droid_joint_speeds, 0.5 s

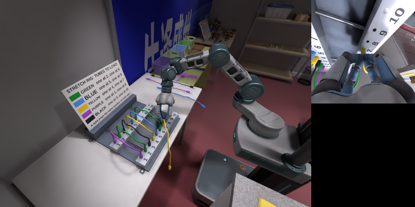R joints 37 -55 45 76 -49 49 -98, 563 209 895, -17 47 -87, -87 33 35, 4, tips 0 -10 157, 10 0 158, 0 14 159, -12 0 159. Torso joints 559. Base. Camera 326 731 1515, 37 -66 -66, -87 -49 1

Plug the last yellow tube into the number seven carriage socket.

[0.00, 0.00, 0.00, 0.00, 0.00, 0.00, 0.01, 0.84, 0.000, -0.044, 0.009, 0.058, 0.000, 0.013, 0.000, 0.058, 0.014, -0.058, 0.000, 0.014, 0.000, 0.000, 0.000, 0.000]
